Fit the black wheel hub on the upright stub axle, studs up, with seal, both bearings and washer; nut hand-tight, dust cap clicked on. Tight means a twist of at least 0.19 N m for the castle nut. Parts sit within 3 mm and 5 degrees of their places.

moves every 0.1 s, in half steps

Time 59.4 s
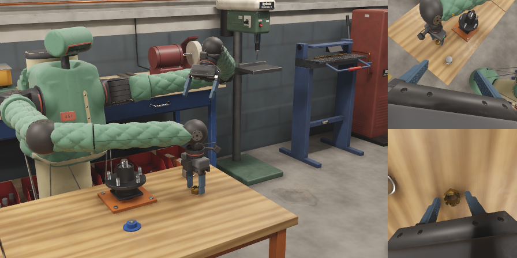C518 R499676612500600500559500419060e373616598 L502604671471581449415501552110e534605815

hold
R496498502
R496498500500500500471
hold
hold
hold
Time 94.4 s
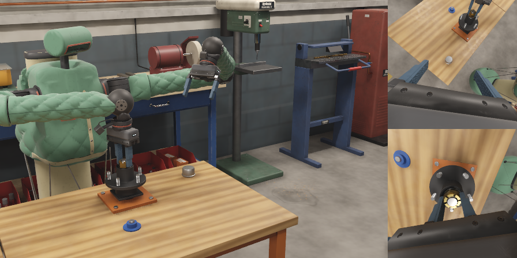C518 R439645601500600500427500569035e313591582 L502604671471581449415501552110e534605815

R497496499500528500500
hold
hold
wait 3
R496498502
hold
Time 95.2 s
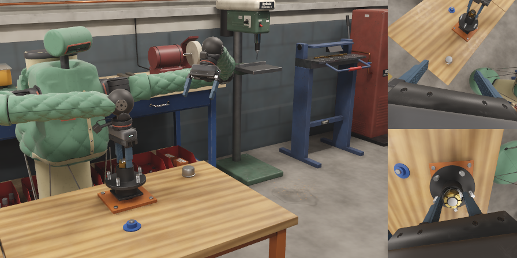C518 R439645601500600500436500577050e313590582 L502604671471581449415501552110e534605815

hold
hold
R496498500502454499500e511510499
R496496500502410499500
R497496499500390500500
R498498501499388498500
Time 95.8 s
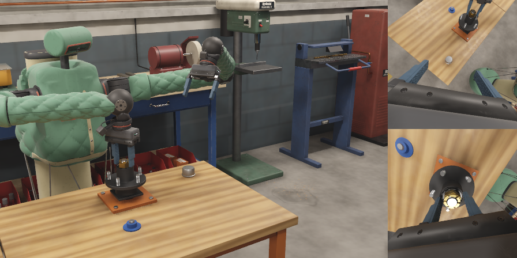C518 R438645601500600500407500536050e313593582 L502604671471581449415501552110e534605815

R498498501499390498500
R496498502500386500500e510520497
R496496502500388500500
R498496501500390500500
R498496501500388500500
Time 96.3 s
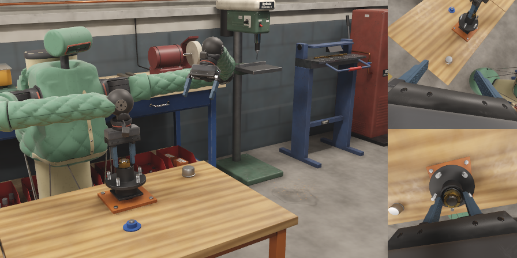C518 R439645601500600500414500448050e314597581 L502604671471581449415501552110e534605815

R497498499500390500500e512518498
R497498499499388498500
R498496501499390498500
R496496502500388500500
R496498502500390500500e511516499
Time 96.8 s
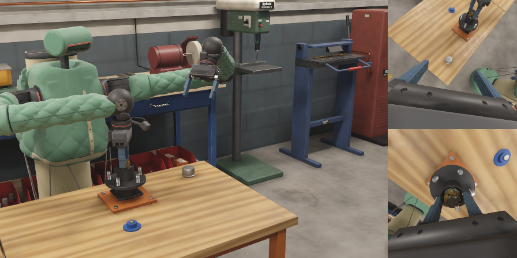C518 R439645601500600500507500400050e314601581 L502604671471581449415501552110e534605815

R497498499500388500500
R497496499500388500500
R498496501500390500500
R496498502500388500500e511516499
R496498502500390500500
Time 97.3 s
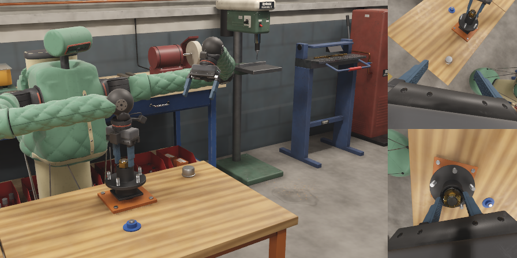C518 R439645601500600500583500444050e315604580 L502604671471581449415501552110e534605815

R496498502500388500500
R498498501500386500500
R497496499500390500500e509512500
R497496499500388500500
R498496501500388500500
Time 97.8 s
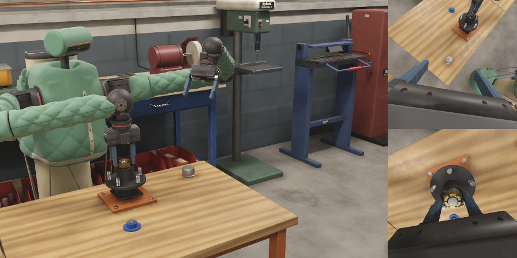C518 R439645601500600500587500549050e315607580 L502604671471581449415501552110e534605815

R498498501500388500500
R496498502500396500500e509512500
R496498500500434500500
R498496501500474500500
hold
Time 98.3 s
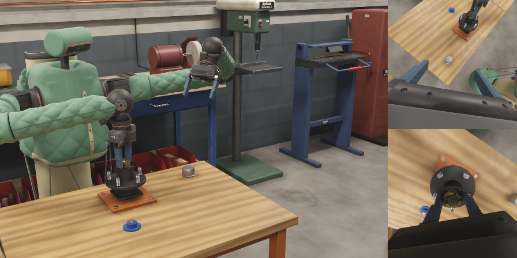C518 R439645601500600500535500594050e315609580 L502604671471581449415501552110e534605815

R498496501500500500460
R496496500500500500460
R496498500500500500460
R496498500500500500490
R496498500500500500490
R496498500500500500490
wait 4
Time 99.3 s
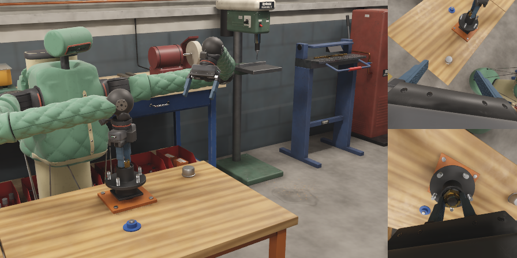C518 R439645601500600500534500594035e315609580 L502604671471581449415501552110e534605815

R496498500500546500500
R496498500500592500500
R496498500500614500500
R496498500500614500500e510492502
R496498500500616500500
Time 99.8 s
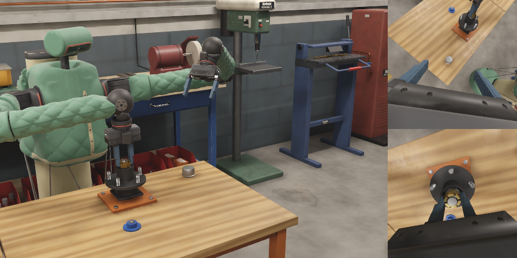C518 R439645601500600500592500539035e315607580 L502604671471581449415501552110e534605815

R496498500500616500500
R496498500500616500500
R496498500500614500500e510492502
R496498500500616500500
R496498502500614500500
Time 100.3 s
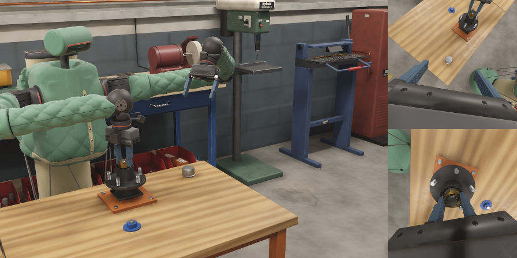C518 R439645601500600500581500441035e314604580 L502604671471581449415501552110e534605815

R496498502500614500500e508488502
R498498501500614500500
R497498499500614500500
R497498499500614500500
R497498499500614500500e505490502
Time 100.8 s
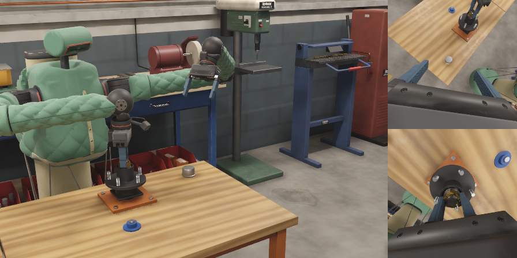C518 R439645601500600500491500400035e314601581 L502604671471581449415501552110e534605815

R497498499500614500500
R497498499500614500500
R497498499500612500500e508488502
R497498499500614500500
R497498499500616500500
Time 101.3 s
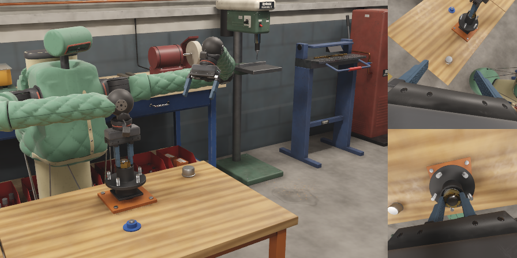C518 R439645601500600500410500456035e314597581 L502604671471581449415501552110e534605815

R497498499500614500500
R497498499500614500500e506484503
R497498499500612500500
R497498499500616500500
R497498499500612500500
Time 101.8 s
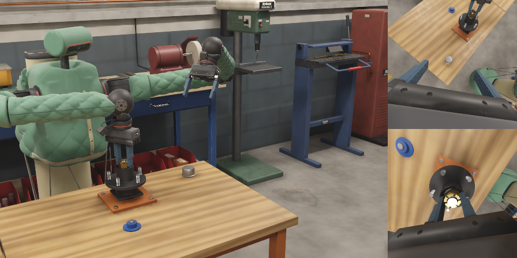C518 R439645601500600500416500554035e313592582 L502604671471581449415501552110e534605815

R497498499500608500500
R497498499500570500500
R496498500500528500500
R496498500500512500490
R495498498500508500490
R495498498500508500490
hold
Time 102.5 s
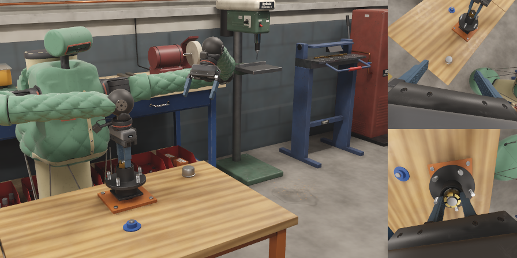C518 R439645601500600500442500581036e313591582 L502604671471581449415501552110e534605815

hold
R495498498500508500520
hold
R496498500
hold
R499496503500478500500e512500501
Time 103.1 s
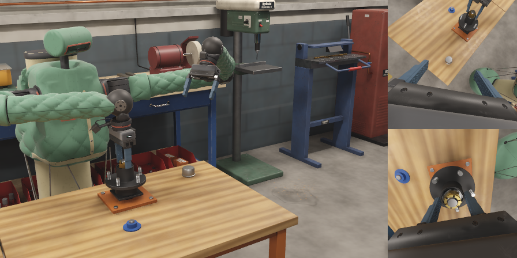C518 R438645601500600500444500583056e313590582 L502604671471581449415501552110e534605815

R498496501500432500500
R498498501500398500500
R497500499500388500500
R497498499499386498500
R496496500499386498500e510520497
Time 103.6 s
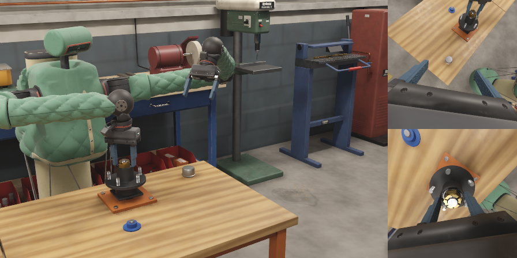C518 R439645601500600500403500525056e313594582 L502604671471581449415501552110e534605815

R496496502500410500500
R498496501500456500500
R498498501500486500500
hold
hold
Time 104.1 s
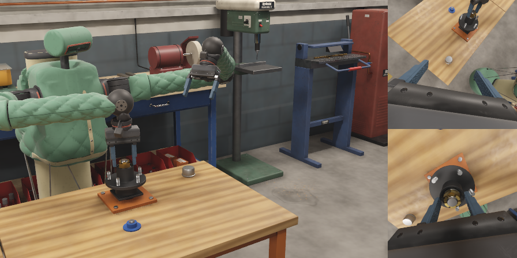C518 R439645601500600500404500473056e314596581 L502604671471581449415501552110e534605815

R499474503
R503448505499498498500
R516422517495492496500
R528418528492486493503
R545442542487478489500
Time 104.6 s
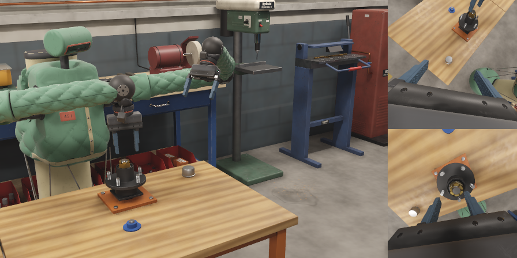C518 R442632604503600497405501468056e317589583 L502604671471581449415501552110e534605815

R556480550485470485505
R563510555485468485500e556504507
R564528557484468483507e558510507
R562538557484468483500
R563542559484466483500
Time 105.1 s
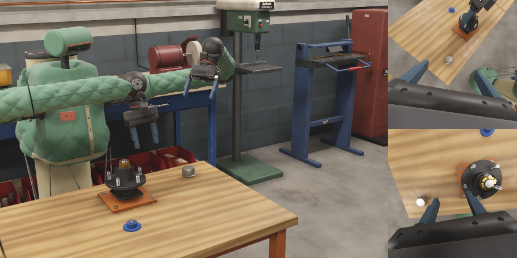C518 R459635618518597486418507442063e329589585 L502604671471581449415501552110e534605815

R564542557484468483500
R566544560483468484504
R563544559483468484500
R562544557484468483500e558526512
R563544559484466483500
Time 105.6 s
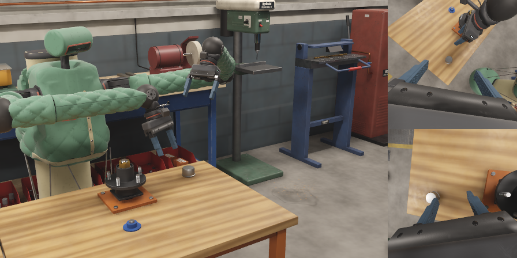C518 R476647633536591480440506420067e343594587 L502604671471581449415501552110e534605815

R563542559484468483504
R561546560484468483500
R559546555485470485500
R547542545489476488500
R530536531493484490500
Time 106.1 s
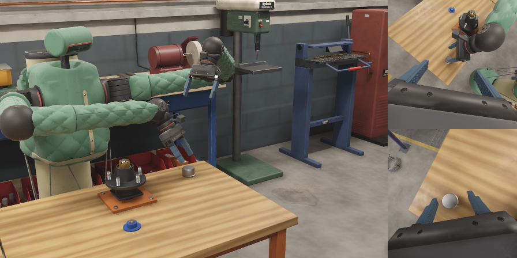C518 R492659647552583481464501407071e357602591 L502604671471581449415501552110e534605815

R513518516496492493500e519520506
Re508510502
R498496501
R496498502500500500500
hold
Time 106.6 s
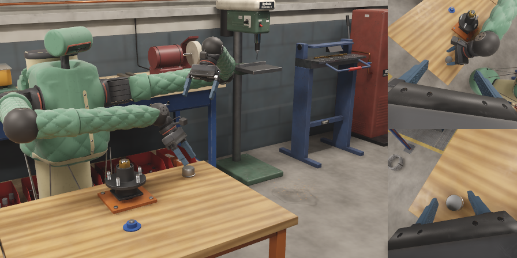C518 R494662649555581481467500406071e358604591 L502604671471581449415501552110e534605815

hold
R498512501
R498530501
R499544503
R499544503e513532502
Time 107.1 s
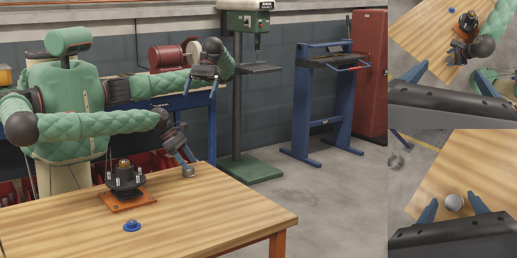C518 R495668650555581481467500406071e359608591 L502604671471581449415501552110e534605815

R497538504e514524504
R496524502
R496512502
hold
hold
R498496501500500500460
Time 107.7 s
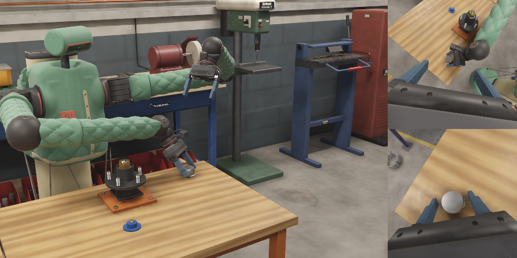C518 R494674650555581481467500406071e360611591 L502604671471581449415501552110e534604815

R498496501500500500460
R497496499500500500460
R497496499500500500460
R496496502500500500460
R496496502500500500490
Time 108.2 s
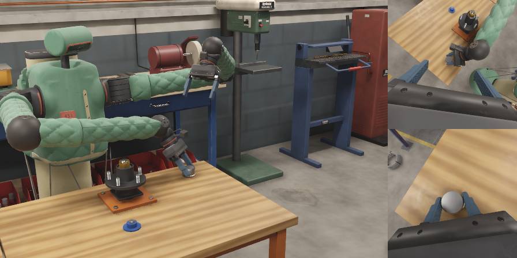C518 R494674650555582481467500406048e360611591 L502604671471581449415501552110e534604815

R498496501499500498490
R497496499499500498490
hold
hold
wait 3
R495476498
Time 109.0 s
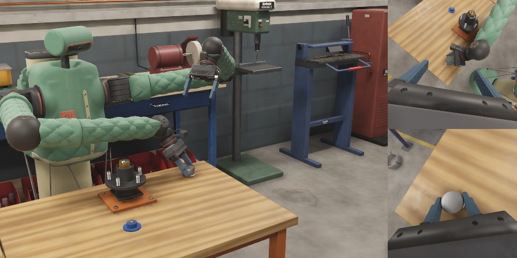C518 R494674650555581481467500406048e360611591 L502604671471581449415501552110e534604815

R489452492
R473430478500504500500
R458422464500508500500e459460488
R444424450500512500500e443460483
R436426443500512500500e433464481
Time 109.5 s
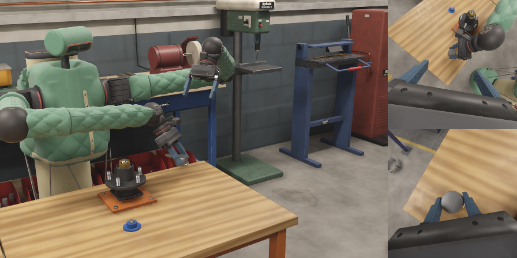C518 R487658643554581478462500407048e350601588 L502604671471581449415501552110e534605815

R431436439501512502500e432474482
R429440434501514502500e428474484
R428446432500516500500e424480484
R427450435500514500500e424486486
R426454433500514500500e424486489
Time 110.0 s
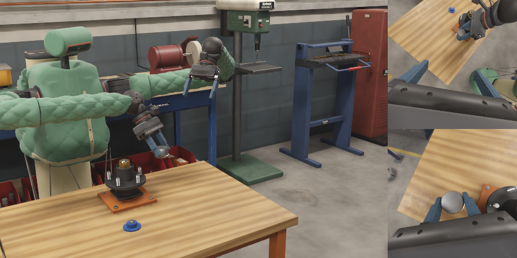C518 R469644626551581472451500413048e328594584 L502604671471581449415501552110e534605815

R423454432500516500500e420486490
R422458430500516500500e422490494
R422458430500516500500
R423466432500514500500
R427476435498514501500
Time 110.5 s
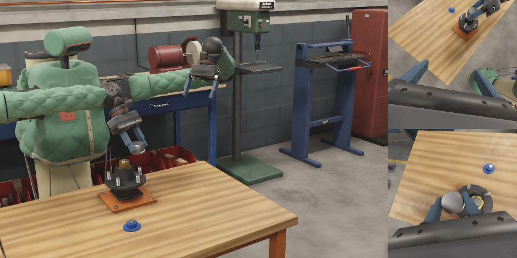C518 R449634608547581465440501420048e305591582 L502604671471581449415501552110e534605815

R441494448498512501500e447508499
R460510467501508502500e468508499
R481510485
R493502495
hold
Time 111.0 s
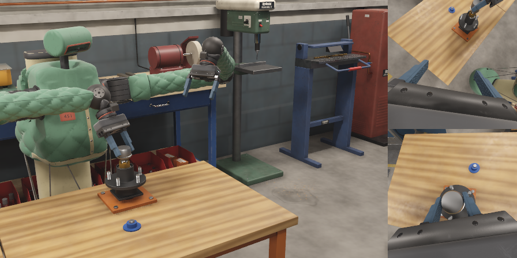C518 R441635599544582463435500424048e296592582 L502604671471581449415501552110e534605815

hold
R496506502
R496514500
R497518499
R498518501
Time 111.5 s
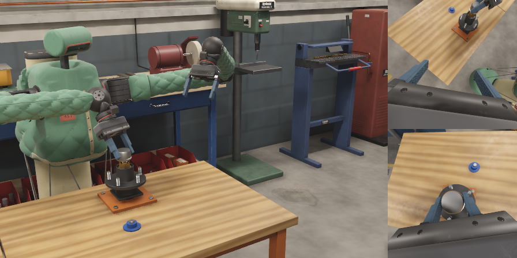C518 R440637599544582463435500424048e296593582 L502604671471581449415501552110e534605815

R498520501
R496520502
R496520502
R498522501
R497522499
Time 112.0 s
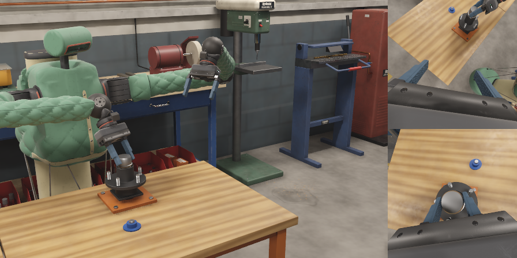C518 R441643599544582463435500424048e296596581 L502604671471581449415501552110e534605815

R496522500
R496518502500500500500
hold
hold
R496512502
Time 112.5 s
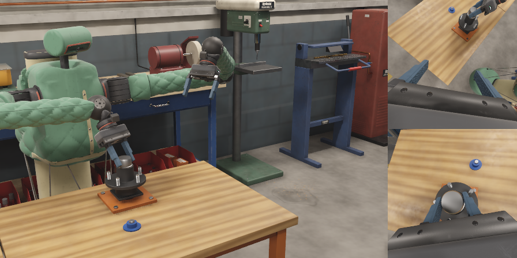C518 R441644599545581462435500424048e296597581 L502604671471581449415501552110e534605815

R496506502
R496498502e509500500
R496494502e507494501
R496492502
hold
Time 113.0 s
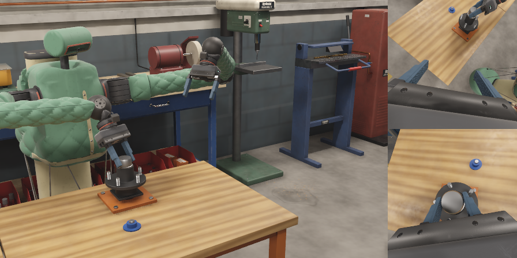C518 R441644599544581462435500424048e296596581 L502604671471581449415501552110e534605815

hold
hold
R495492503500500500522
hold
hold
hold
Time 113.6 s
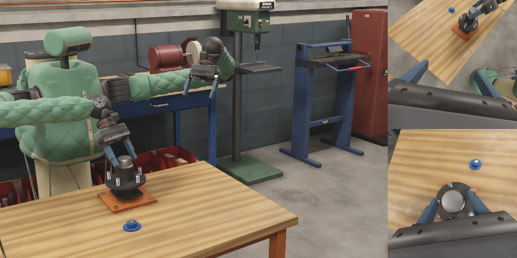C518 R440643600544581462435500424070e296596581 L502604671471581449415501552110e534605815

R497496499
R496474502
R492448506500500500514
R476424519
R459414533500500500531e478462510
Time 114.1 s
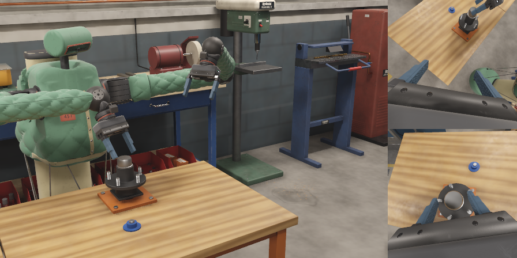C518 R439634601544581462435500424076e294592582 L502604671471581449415501552110e534605815

R444410543e468458512
R439422548500500500512e465466512
R448442543e473476510
R461458532
R480478518
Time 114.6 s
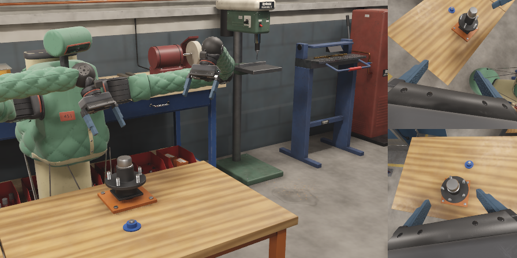C518 R426617612545581462435500424110e285583585 L502604671471581449415501552110e534605815

R492490506
hold
hold
hold
hold
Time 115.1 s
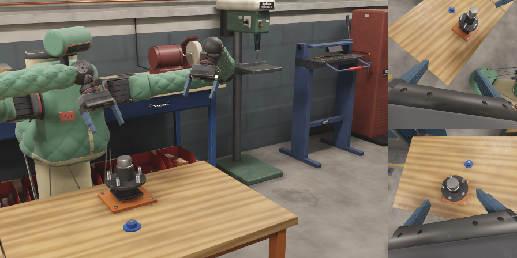C518 R425616612544581462435500424110e285582586 L502604671471581449415501552110e534605815

hold
hold
hold
hold
hold
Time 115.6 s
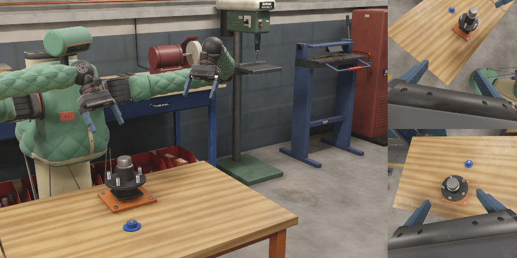C518 R425616612544581462435500424110e285582586 L502604671471581449415501552110e534605815

done
